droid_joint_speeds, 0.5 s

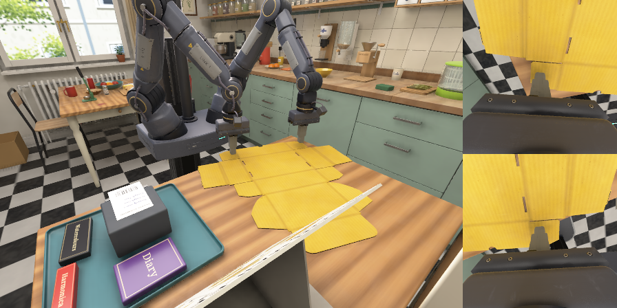R joints -35 40 -1 113 -25 41 75, 358 -8 31, 0 -1 -100, -34 -94 0, 0. L joints -3 30 -12 106 -20 43 -13, 446 267 30, 0 0 -100, -34 -94 0, 0. Torso joints 513. Base. Camera 947 -425 419, -72 50 -49, 58 81 -2

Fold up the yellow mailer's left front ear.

[0.02, 0.04, -0.02, 0.02, -0.01, -0.08, 0.01, 1.00, 0.01, 0.04, -0.01, 0.02, -0.01, -0.06, 0.01, 0.99, 0.000, 0.000, 0.000, 0.000]
